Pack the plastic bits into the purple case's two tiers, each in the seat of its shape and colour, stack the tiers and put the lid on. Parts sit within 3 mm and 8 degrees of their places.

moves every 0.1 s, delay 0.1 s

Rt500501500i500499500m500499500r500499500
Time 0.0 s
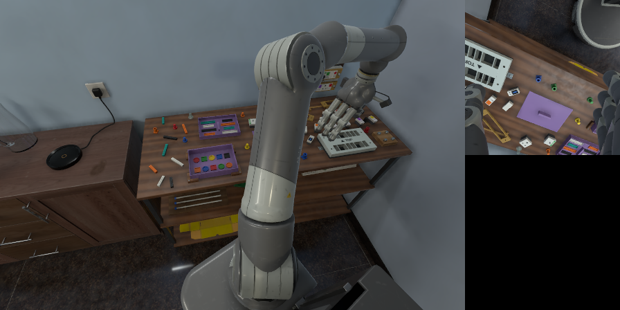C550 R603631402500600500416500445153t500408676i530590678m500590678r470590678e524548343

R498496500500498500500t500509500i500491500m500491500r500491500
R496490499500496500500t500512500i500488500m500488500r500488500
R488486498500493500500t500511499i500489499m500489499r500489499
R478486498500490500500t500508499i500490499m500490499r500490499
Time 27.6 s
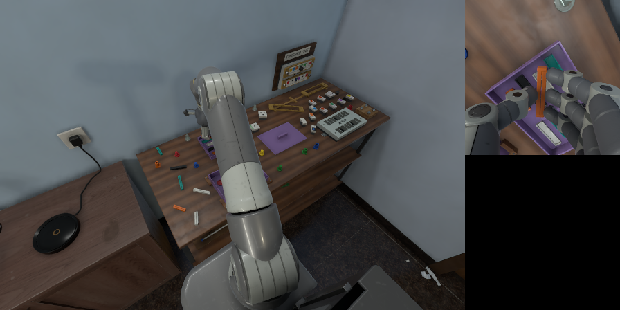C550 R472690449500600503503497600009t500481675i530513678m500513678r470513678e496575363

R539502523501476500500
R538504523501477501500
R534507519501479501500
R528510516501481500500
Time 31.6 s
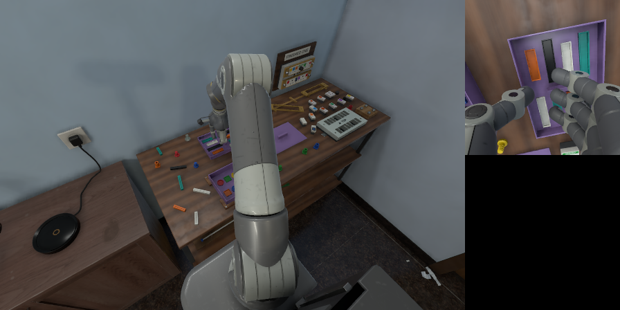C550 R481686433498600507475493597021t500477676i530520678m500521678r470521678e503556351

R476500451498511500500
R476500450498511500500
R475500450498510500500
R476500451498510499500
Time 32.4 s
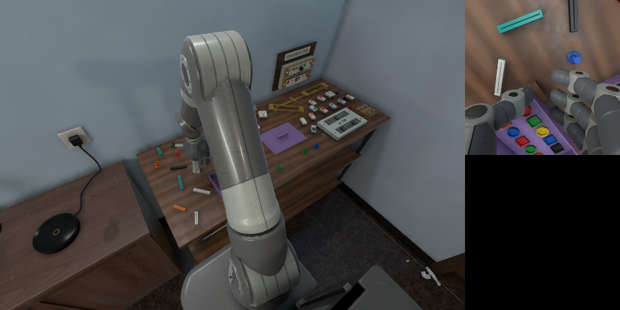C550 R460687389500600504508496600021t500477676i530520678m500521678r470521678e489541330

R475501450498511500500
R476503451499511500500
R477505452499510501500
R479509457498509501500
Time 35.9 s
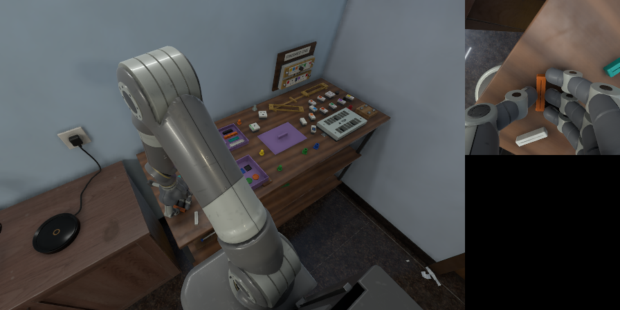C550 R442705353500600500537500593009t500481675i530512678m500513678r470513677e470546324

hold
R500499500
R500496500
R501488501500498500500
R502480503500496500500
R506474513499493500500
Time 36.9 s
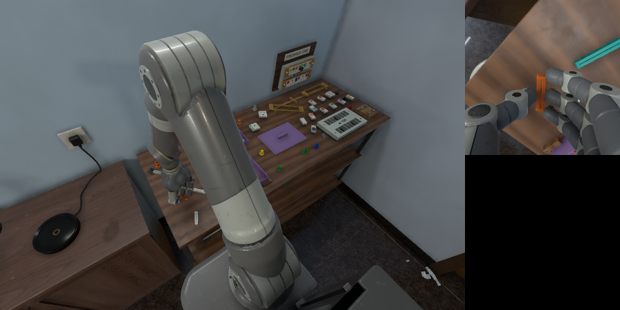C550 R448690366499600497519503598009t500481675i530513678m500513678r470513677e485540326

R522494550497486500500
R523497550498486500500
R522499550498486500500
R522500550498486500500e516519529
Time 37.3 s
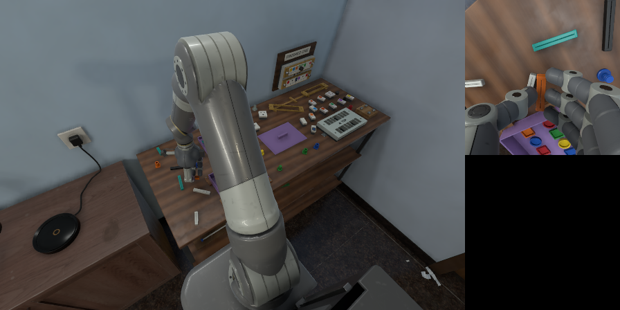C550 R458688387500600493498507600009t500481675i530513678m500513678r470513677e492546337

R522500549498486500500
R523500550498486499500
R523501550498485499500
R522503549498485499500
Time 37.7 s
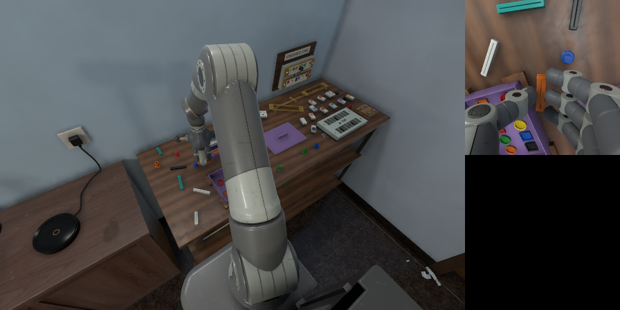C550 R468688409503599489476511597009t500481675i530513678m500513678r470513677e497556350

R521505548498486499500
R519508543499488499500
R516512536499490499500
R510514524499492500500
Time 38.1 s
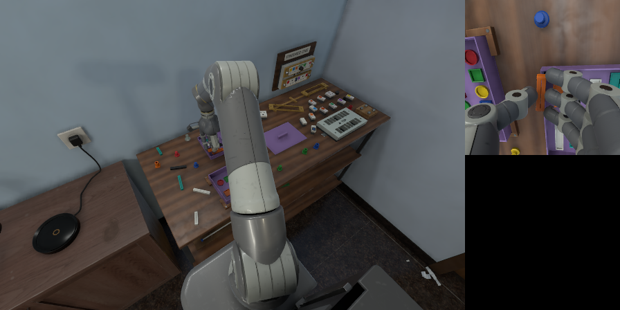C550 R477690429506599486458515589009t500481675i530513678m500513678r470513678e500571361

R506515514500494500500
R503509506501496500500
hold
hold
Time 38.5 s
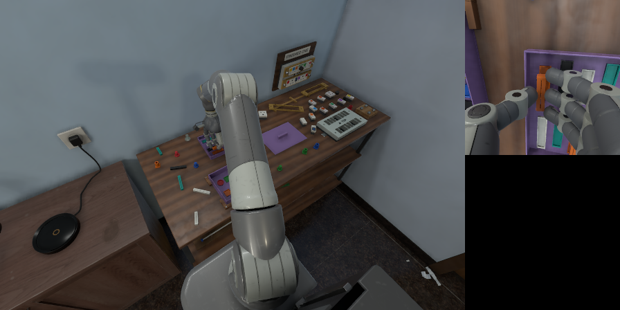C550 R480695435507599486451516585009t500481675i530513678m500513678r470513678e500576364

hold
R499506500
R499512500500501500500
R499514500
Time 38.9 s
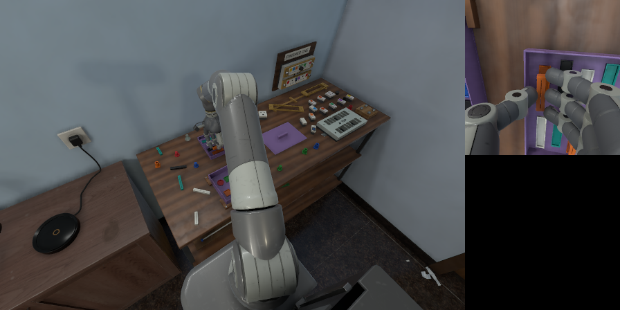C550 R479697435507599486451515586009t500481675i530513678m500513678r470513678e500577364

R499512500501501500500
R500509499
R500506500
R500503500
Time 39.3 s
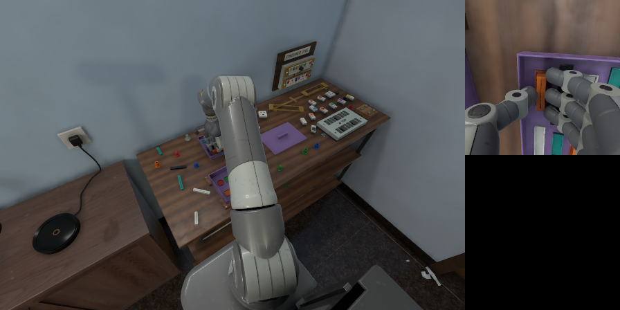C550 R479702435507599487452515586009t500481675i530513678m500513678r470513677e499579365

R500501500t500506498i500496499m500496499r500497499
Rt500502500i500499500m500499500r500499500
Rt500499500i500501500m500501500r500501500
R500499500t500498500i500502500m500502500r500502500
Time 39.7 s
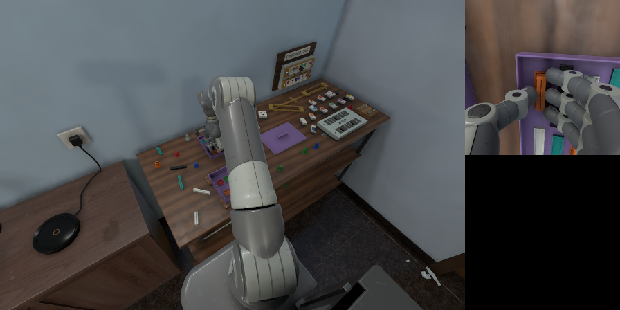C550 R479702435507599487452515586010t500481676i530513678m500513678r470514678e499579365

R500498500t500497500i500503500m500503500r500503500
R500495500
R500493500t500498500
Ri500504500m500503500r500502500
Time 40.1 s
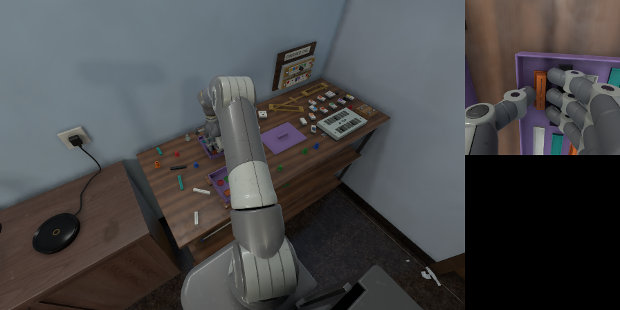C550 R479700435507599487452515586015t500478676i530515678m500516678r470517678e499578365

Rt500501500m500503500r500502500
R500500500t500501500r500502500
Rr500502500
R500498500i500501500m500501500
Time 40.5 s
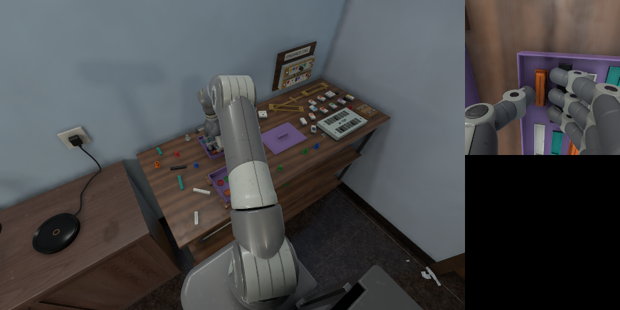C550 R479700435507599487452515586017t500479676i530519678m500519678r470518678e499578365

R500494500
R500488499500498500500
R497482495500493500500
R492479490501488501500t500498500i500502500m500502500r500502500
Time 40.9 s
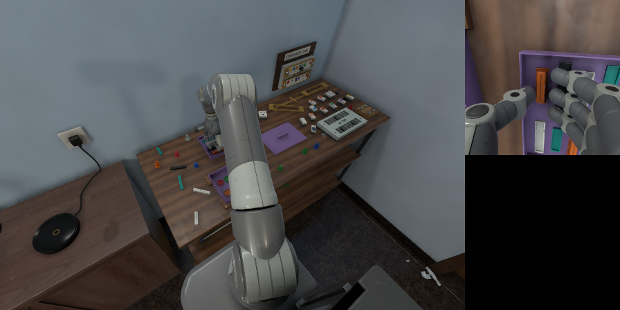C550 R479696434508599487450515585017t500479675i530519678m500519678r470519678e500574363

R485481483502483501500
R480484476502480501500
R476489471501478501500
R474493468501476502500
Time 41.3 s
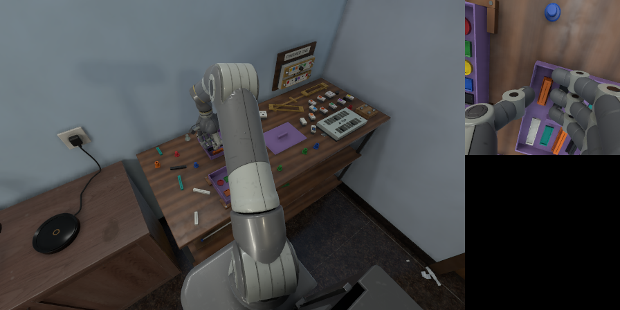C550 R472689426509599493428511569021t500477676i530521678m500521678r470521678e498563356

R473497468501476502500e500482486
R473498468501477502500
R473499467500476502500
R473500467500476503500
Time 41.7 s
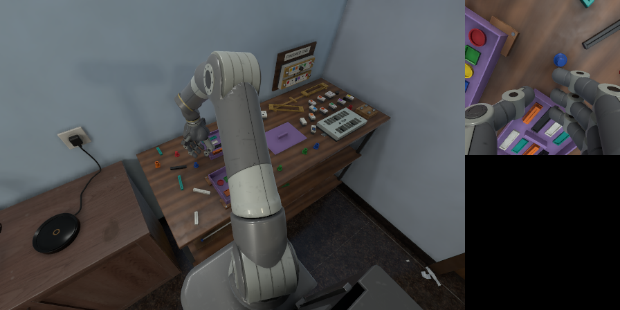C550 R460687412508600497408508539021t500477676i530521678m500521678r470521678e497555349

R473501467500477503500
R474502468500477502500
R474504468500476502500
R474506469500477503500
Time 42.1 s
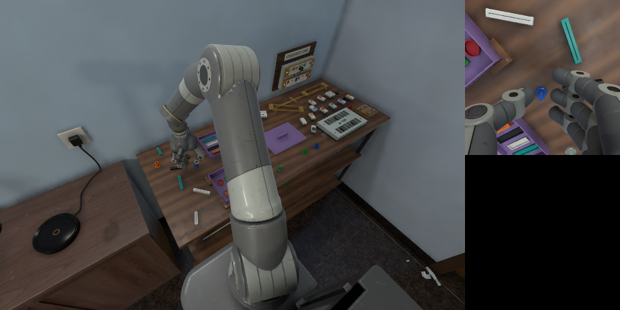C550 R446688396504600501400504498021t500477676i530521678m500521678r470521678e495552345

R478509473499479503500
R482512478499482502500
R487514485499486502500
R493513492499490501500
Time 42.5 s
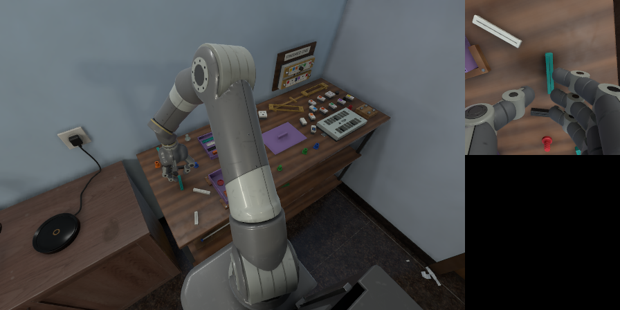C550 R438693386501600500404501471021t500477676i530521678m500521678r470521678e493553346

R498507497500495501500
R500502499
hold
hold
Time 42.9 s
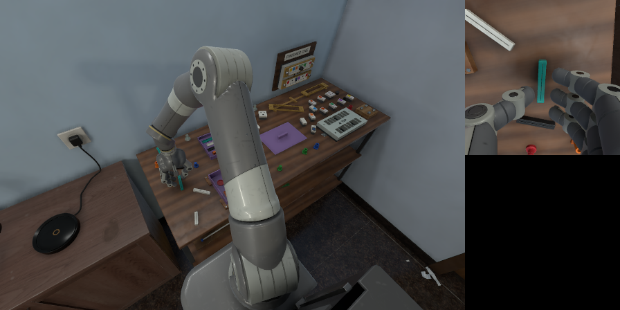C550 R437695385500600500406500466021t500477676i530521678m500521678r470521678e493554347

R500511501
R500520501
R500521500
R501515500
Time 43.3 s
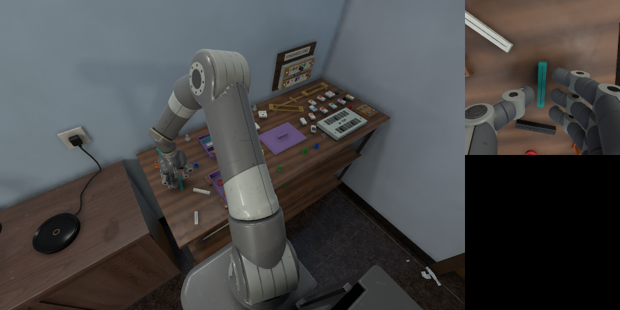C550 R438701386500600500406500466021t500477676i530521678m500521678r470521678e491557349

R500510499500500500500
R500507500
R500504500
Rt500504500i500496500m500496500r500496500
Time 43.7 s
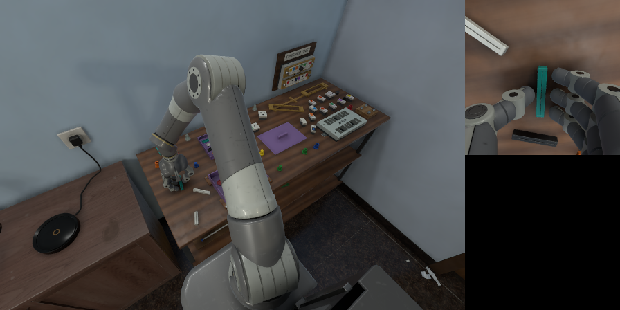C550 R437705385500600500406500466021t500477675i530521678m500521678r470521678e490559351

Ri500495500m500495500
Rr500495500
Rt500504500i500495500m500495500r500495500
Rt500504500i500495500m500495500r500495500
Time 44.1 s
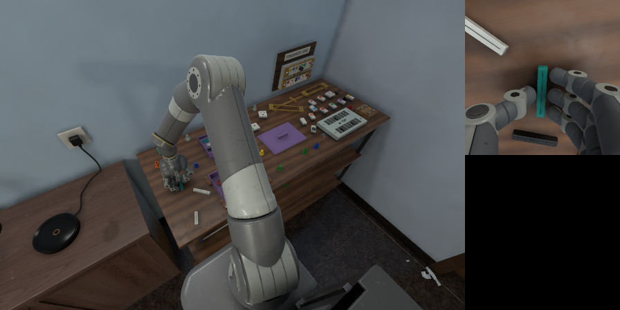C550 R437705386500600500406500467014t500479676i530517678m500517678r470517678e490559351

Rt500504500i500495500m500495500r500495500
Rt500499500i500495500m500495500r500495500
Rt500502499i500499499m500499499r500499499
Rt500506498i500498499m500498499r500499499
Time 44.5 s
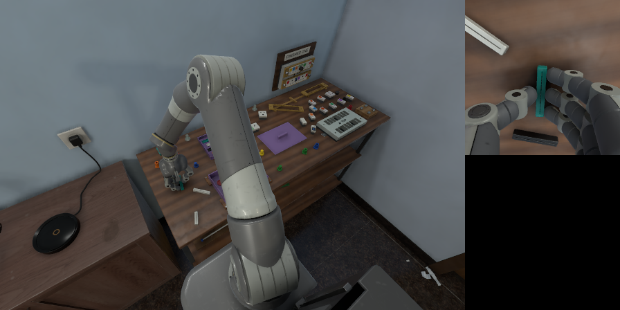C550 R437704386500600500406500466010t500479676i530513678m500513678r470513678e489559350

Rt500511496i500498498m500498498r500498498
Ri500497498m500496498r500497498
Ri500496498r500496498
R500502500
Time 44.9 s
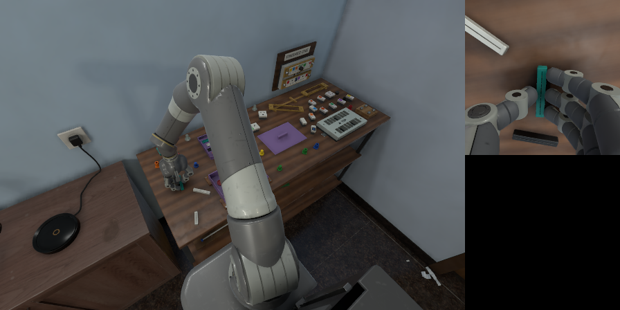C550 R438705386500600500406500467009t500481675i530513677m500513678r470513677e489559350

Ri500496499r500496499
hold
hold
R500500500
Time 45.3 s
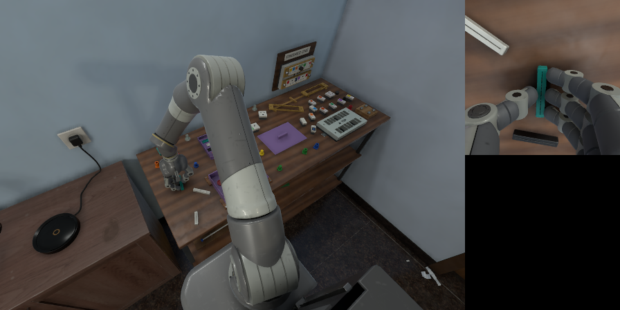C550 R438705386500600500406500466009t500481675i530513678m500513678r470513678e489559351

R500496500
R500489500500502501500
R501482502500505501500
R505477510499511502500
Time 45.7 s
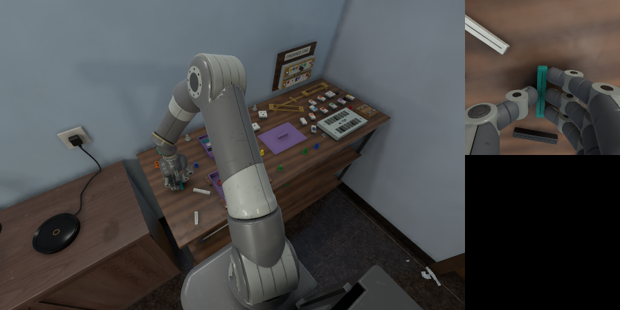C550 R438701386500600500405500469009t500481675i530513678m500513678r470513678e491557349

R508474519499516502500
R513477529499519503500
R516481537499521503500
R518488541500522503500
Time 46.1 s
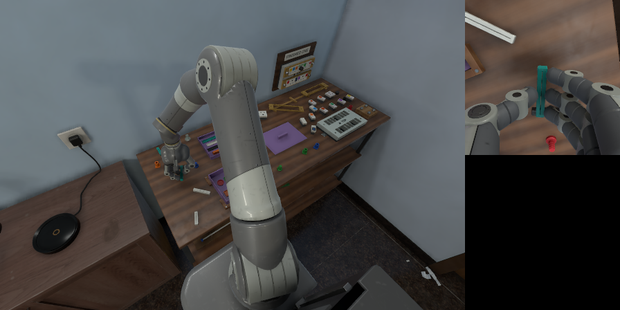C550 R442691396496600500400496493009t500481675i530513678m500513678r470513678e498554348

R518493543500522503500
R519496542500522504500
R519497543501522504500
R519499543502522503500
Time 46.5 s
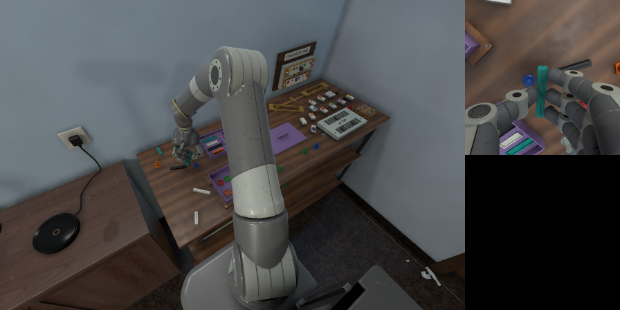C550 R450688414491600502404491527009t500481675i530513678m500513678r470513678e503557352

R518500542502522503500e507512511
R518500542502522503500e507513511
R519501543503522503500e504514511
R518503542503522502500e501516511
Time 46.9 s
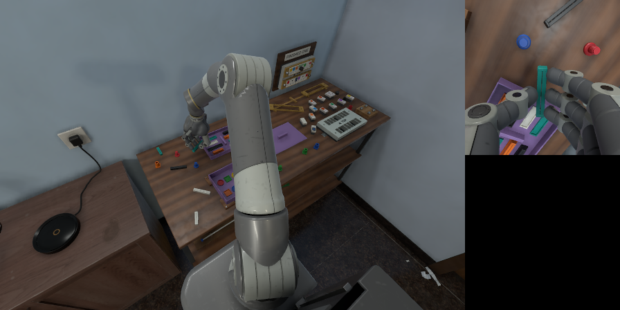C550 R458688433488599508419486557009t500482675i530513678m500513678r470513678e505564357

R517505541503522502500
R515508536503519502500
R513511530503517502500
R508514519503513501500
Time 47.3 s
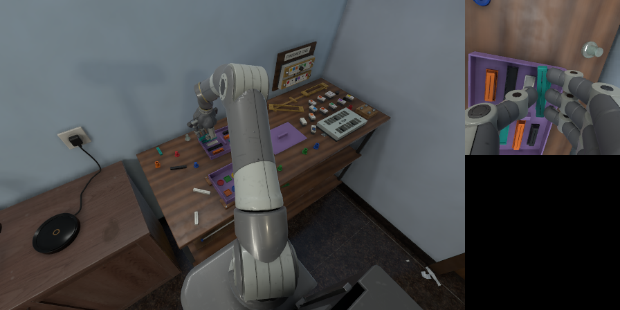C550 R466691450489598514441482579009t500482675i530513678m500513678r470513678e505572362

R505514510502509500500
R502508504501505500500
hold
hold
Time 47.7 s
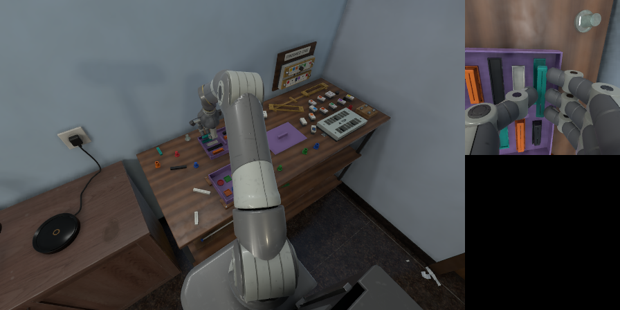C550 R468695455490598517452480585009t500482675i530513678m500513678r470513678e503575364

R499500500501499500500
R499500500
hold
R500500500
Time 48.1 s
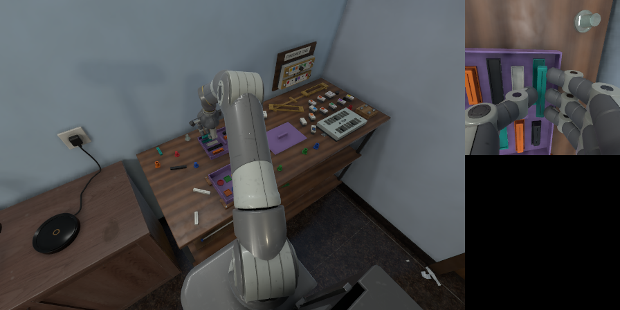C550 R468695455490598518451479585009t500482675i530513678m500513678r470513678e503575364

R500505500
R500510500499500500500
R500512500
R499511500499500499500
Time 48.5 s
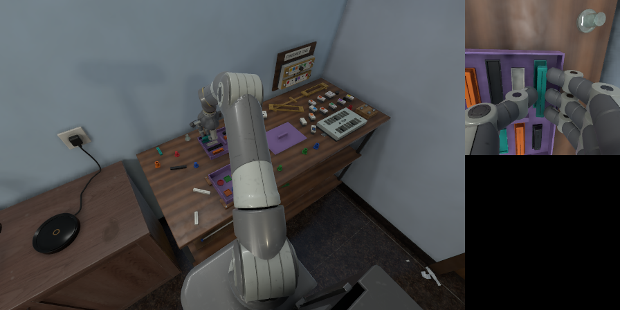C550 R468699455490598517451480585009t500482675i530513678m500513678r470513678e503577365

R499508500
R500505500
R501503500
R501502500t500506498i500497499m500497499
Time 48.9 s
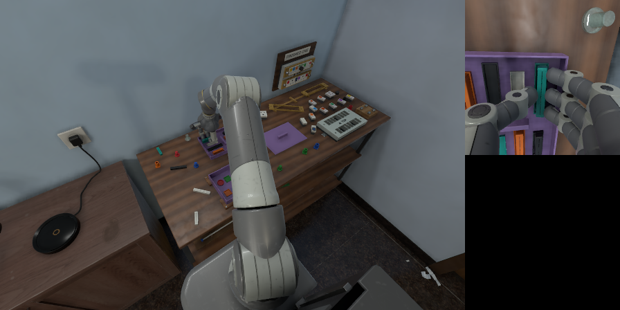C550 R468702455491598517451481585009t500482675i530513678m500513678r470513678e502579366

Rt500502500i500499500m500499500r500499500
R500499500t500499500i500501500m500501500r500501500
Rt500498500i500502500m500502500r500502500
R500498500t500498500i500503500m500503500r500503500
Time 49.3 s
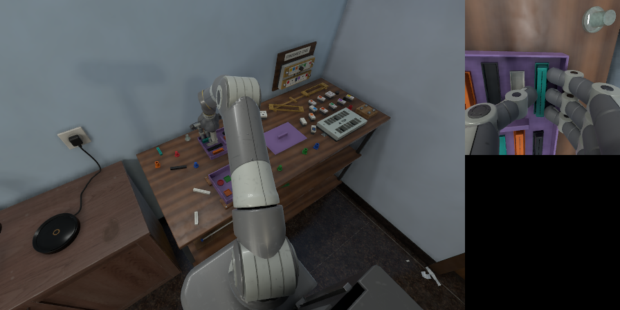C550 R468701455491598517451481585011t500480676i530515678m500515678r470515678e502579366

R500495500
R500493500m500501500
R500495500i500503500m500503500r500503500
R500498500
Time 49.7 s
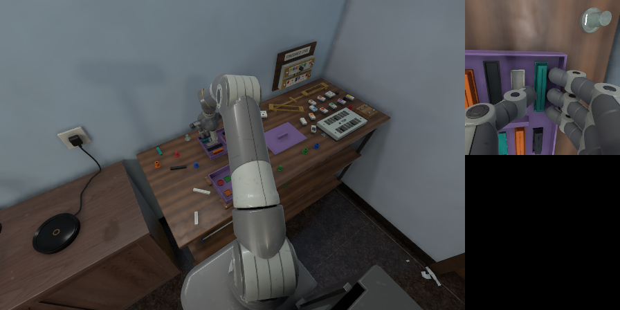C550 R468699455491598517451481585015t500479676i530517678m500517678r470517678e502578365

hold
hold
R500493500
R499486499500501500500
